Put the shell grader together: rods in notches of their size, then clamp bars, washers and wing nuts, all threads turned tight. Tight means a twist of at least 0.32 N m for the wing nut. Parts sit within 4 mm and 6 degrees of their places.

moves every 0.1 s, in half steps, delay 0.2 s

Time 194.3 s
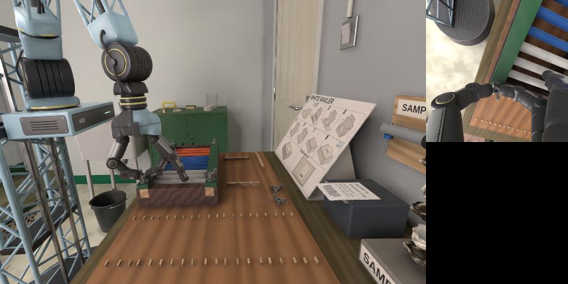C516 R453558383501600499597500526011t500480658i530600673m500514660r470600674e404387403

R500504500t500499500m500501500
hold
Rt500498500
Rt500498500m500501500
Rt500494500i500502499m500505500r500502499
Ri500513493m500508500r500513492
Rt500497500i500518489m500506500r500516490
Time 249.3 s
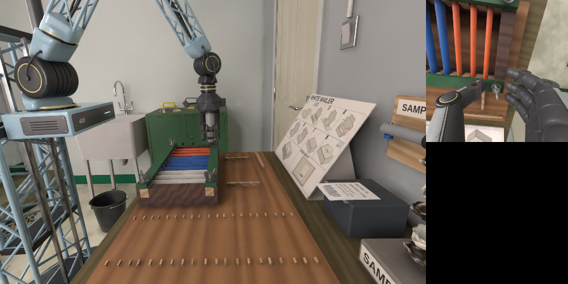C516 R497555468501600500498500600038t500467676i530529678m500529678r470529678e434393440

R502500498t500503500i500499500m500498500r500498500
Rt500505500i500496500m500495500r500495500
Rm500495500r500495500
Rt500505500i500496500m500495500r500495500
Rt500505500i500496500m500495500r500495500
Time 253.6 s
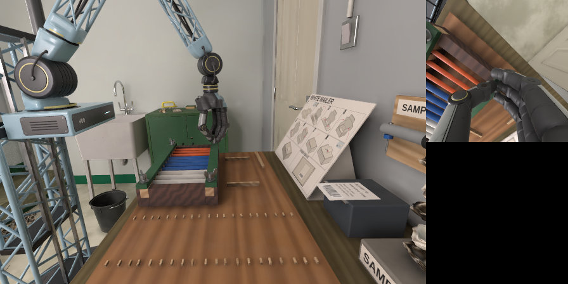C516 R499555472501600501587499550000t500489675i530496672m500509679r470505677e433393454

R514498499500610500500
R514498497500610500500
R513498493500610500500
R511498491498610500500
R511498491498606500500
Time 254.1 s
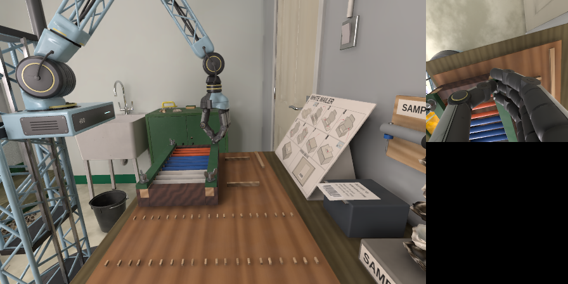C516 R502555471501600501594500465000t500488675i530495672m500509679r470506677e433394467

R507498491500598500500
R505498491500588500500
R501498492500578500500t500524487r500484493
R499498494500566500500
R497498494500552500500
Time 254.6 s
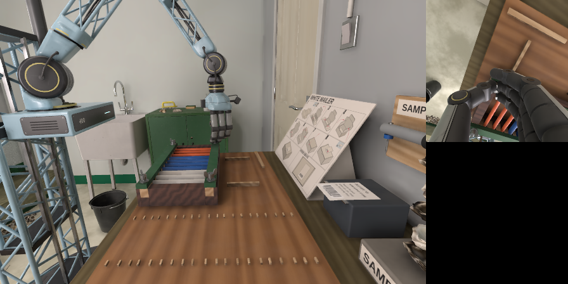C516 R504555469501600500525500403000t500488675i530495672m500508679r470510678e433396478

R498498496500534500500m500477489r500480491
hold
hold
R498498500500504500500
hold
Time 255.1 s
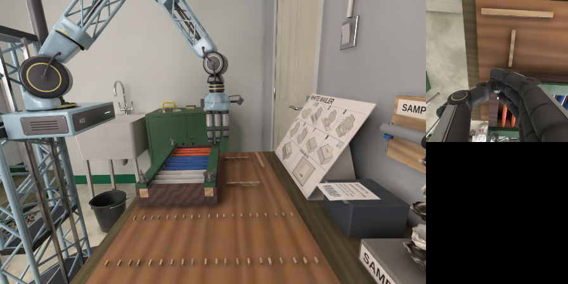C516 R504555468501600500495500400000t500487675i530495672m500508679r470513679e433397483

hold
R498498498502502498500t500513494m500489495r500488496
R498498498502498498500t500501500m500499500r500499500
R498500500500492500500t500499500i500501500m500501500r500501500
R498500500500486500500
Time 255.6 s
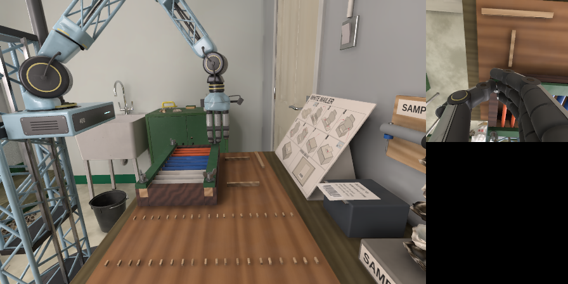C516 R504555468501600500496500400000t500487676i530495672m500508679r470513679e432397483

R500494500500486500500t500500499i500502500m500501499r500501499
R500486498502486500500t500499499i500502500m500501499r500502499
R500474498500484500500t500496499i500506501m500505499r500505500
R497464494500482500500t500491500i500517504m500511500r500507500
R497464488500468500500t500489500i500522505m500513500r500508500
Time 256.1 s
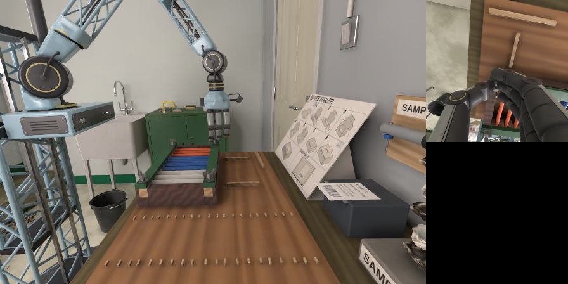C516 R504553468501600500508500400003t500484676i530497671m500510679r470515678e432396481

R498474480500452500500t500488501i500522505m500513500r500509500
R497486472500438500500t500489500i500518503m500510500r500509500
R494492466500432502500t500494500
R494494458500430502500
R495494452500430500500i500503500
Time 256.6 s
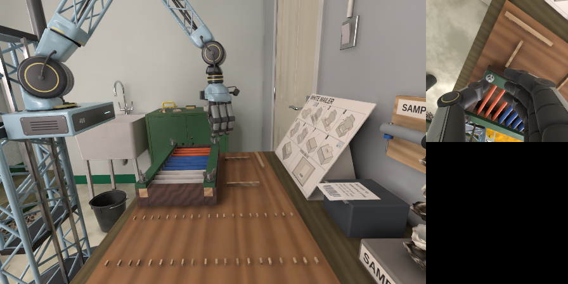C516 R503547463501600500546499411034t500470676i530525678m500527678r470527679e428391474

R493496449500428500500
R490496445500428500500
R491496439500430500500
R491494435500430500500
R489494433500430500500
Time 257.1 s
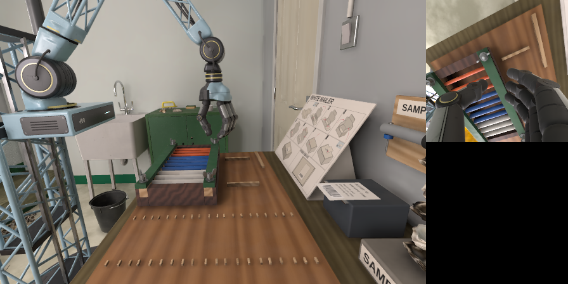C516 R502546451501600500590499456037t500468676i530529678m500529678r470529679e427389460

R489496433500428500500
R489498431500428500500
R490498429500428502500
R488498427500430502500
R488498427500430500500
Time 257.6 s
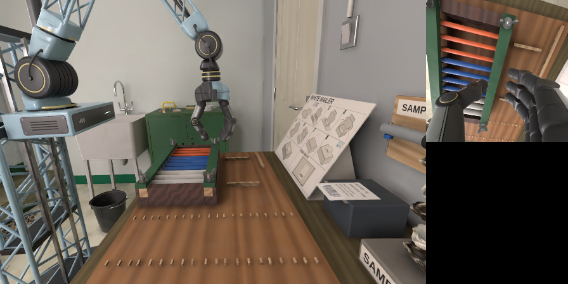C516 R499545433501600500598499518037t500468676i530529678m500529678r470529679e425387445

R488498429500430500500
R488498429500428500500
R491498431500428500500
R489500433500428500500
R489500435500430500500
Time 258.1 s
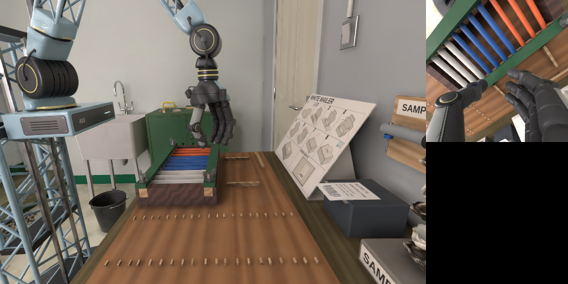C516 R497544415501600500569500573037t500468676i530529678m500529678r470529679e423388429

R491500439500430500500
R492500441500430500500
R492502445500430500500
R492504447500434500500
R493504450500444500500
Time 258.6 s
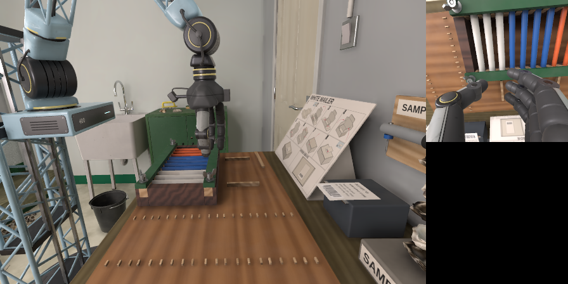C516 R495544398500600500513500599037t500468676i530529678m500529678r470529679e419390414

R494502458500462500500
R495502470500478500500
R498502484500490498500
hold
hold
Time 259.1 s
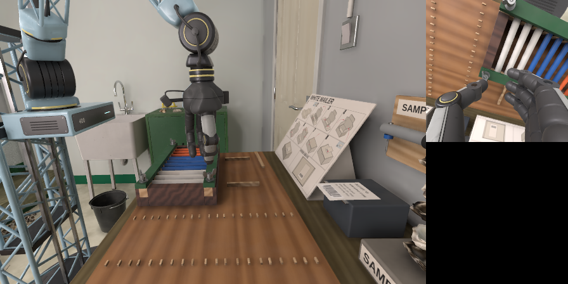C516 R493545388500600500475500597037t500468676i530529678m500529678r470529679e415392403

hold
hold
R490516519500504500500
R484534536500506500500
R484544538500506502500
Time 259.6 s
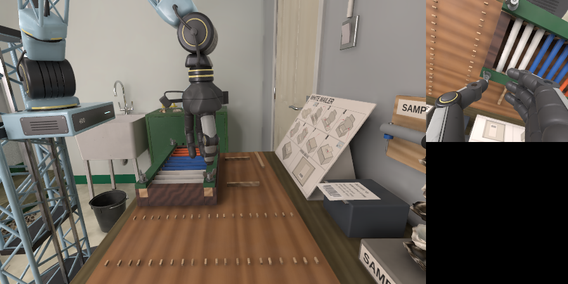C516 R493545388501600500475501597037t500468676i530529678m500529678r470529679e415392403

R493540525
R513528511500502500500
R532516503
R543506491
R540502478
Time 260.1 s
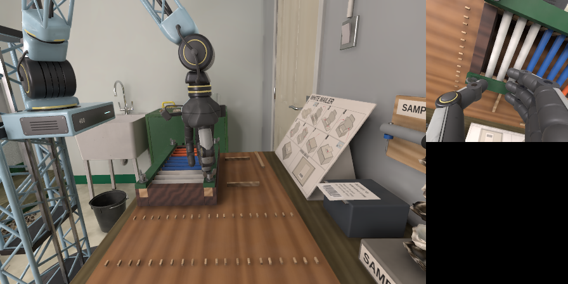C516 R492554394501600500479500598037t500468676i530529678m500529678r470529679e420395404

R528500463
R515500454
R493500454
R477500458
R461498472
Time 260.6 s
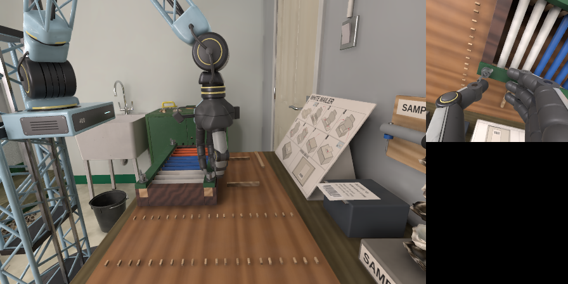C516 R500555387500600500479500598036t500470675i530529678m500529678r470529679e424399401

R455498489t500498501
R453500509
R458500525
R474500539
R491500547t500502500
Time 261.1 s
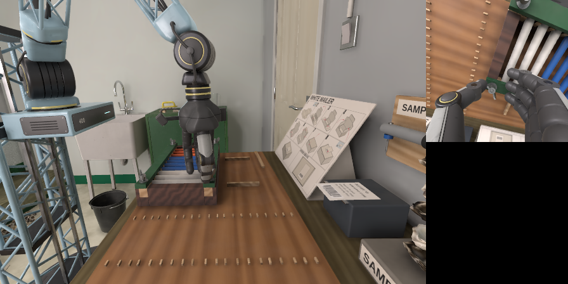C516 R490555383501600500479500598038t500467676i530529678m500529678r470529679e419397398

R511500547
R526500539t500503499
R539500524
R547500509t500503499
R549498487t500502499
